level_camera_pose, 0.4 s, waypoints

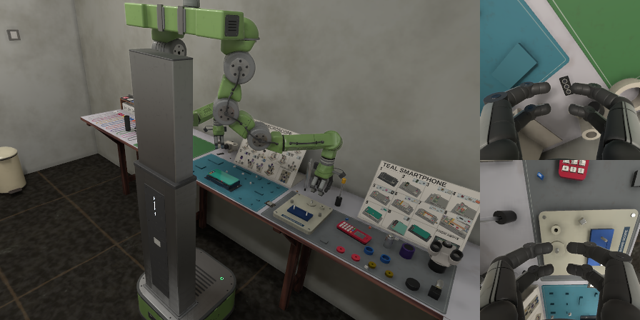R 413 704 1136, 0 100 1, -64 0 -77, 18, tips 19 -17 131, 18 17 131, -18 17 130, -18 -17 131. L -75 759 1671, 8 100 -3, -14 4 99, 28, tips 18 23 130, 18 -21 130, -18 -21 130, -18 21 131. Base. Camera 807, 3 45 89, 100 -7 0
R603676534500600501436500423018t500500500i500500500m500500500r500500500 L481690668508600497486504599028t500500500i500500500m500500500r500500500 B500500500

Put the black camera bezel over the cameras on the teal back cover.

Rr500500501 L483694671500600500453501588021t500499500i500502500m500502500r500498500
